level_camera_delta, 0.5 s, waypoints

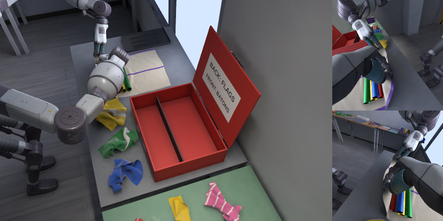R -353 1123 1153, -32 94 -8, -32 -3 95, 0, tips 22 54 151, 32 70 154, 6 68 153. L -414 1123 1339, -31 94 -11, -31 1 95, 0, tips 23 -55 151, 31 -71 154, 6 -67 153. Base. Camera 1254, 0 78 63, 100 0 0

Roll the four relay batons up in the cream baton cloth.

R555501520495500514500t502522490i498481492m501495498 L555501518495500515500t503480491i498519492m500505497 B500500500
